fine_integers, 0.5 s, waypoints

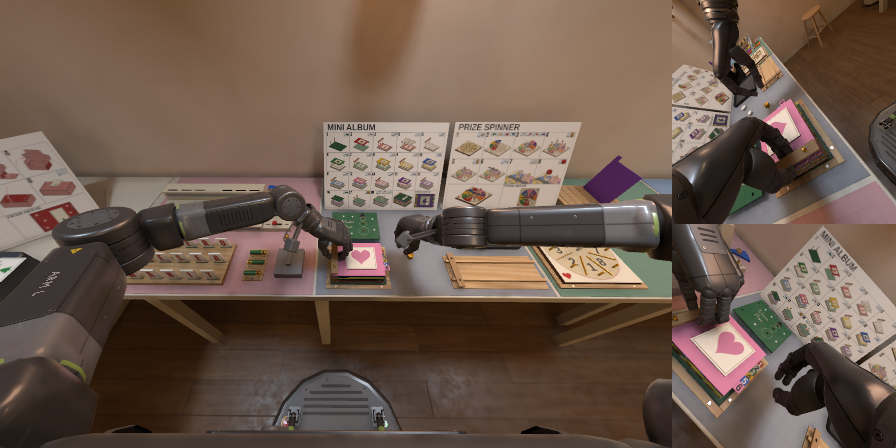R 441 -186 103, 0 0 -100, 97 26 0, 9, tips 15 34 124, 24 59 125, 6 59 125, -10 40 66, -22 39 59. L 441 3 62, 0 -2 -100, -1 100 -2, 15, tips 15 -31 124, 23 -60 125, 7 -61 125, -10 -42 58, -22 -41 53. Base. Head 0 47. Camera 85 -1 601, 66 0 -75, 0 -100 0
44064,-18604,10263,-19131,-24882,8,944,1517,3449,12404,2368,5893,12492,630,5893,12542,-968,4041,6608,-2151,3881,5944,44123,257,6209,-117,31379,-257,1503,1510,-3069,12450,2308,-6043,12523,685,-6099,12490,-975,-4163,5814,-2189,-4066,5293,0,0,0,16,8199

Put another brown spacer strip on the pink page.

44100,-18617,10258,-19177,-24821,27,869,1520,3431,12408,2355,5838,12471,621,5900,12511,-968,4025,6659,-2095,3924,5937,44134,311,5754,-76,31371,-276,35,1622,-4514,12005,2248,-5379,12360,595,-5546,12323,-1019,-4262,5712,-2123,-4135,5183,-17,14,1,11,8194
